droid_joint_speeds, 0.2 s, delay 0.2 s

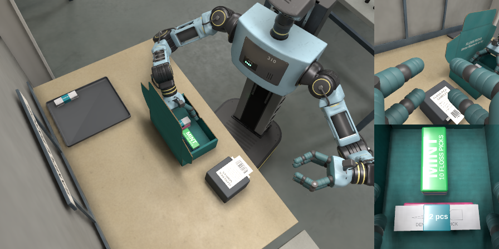R joints 41 44 -33 114 80 -84 66, 470 -102 53, 16 58 -80, 96 -27 0, 110, tips 19 -63 131, 19 63 131, -19 62 131, -19 -63 131. L joints 31 56 24 100 -67 88 -116, 468 338 316, 54 -81 -24, -82 -57 8, 24, tips 19 20 131, 19 -20 131, -19 -20 131, -19 20 131. Torso joints 553. Base. Camera 938 280 1133, -39 -29 -87, -66 75 5

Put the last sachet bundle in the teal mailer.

[-0.57, 0.62, 0.85, 0.75, 0.27, 0.38, 0.55, 0.32, 0.000, 0.035, 0.001, 0.000, -0.031, 0.001, 0.000, -0.029, 0.001, 0.000, 0.029, 0.001, 0.00, 0.00, 0.01, 0.01, 0.00, 0.00, 0.00, 0.79, 0.000, 0.000, 0.000, 0.000, 0.000, 0.000, 0.000, 0.000, 0.000, 0.000, 0.000, 0.000, 0.000, 0.000, 0.000, 0.00]
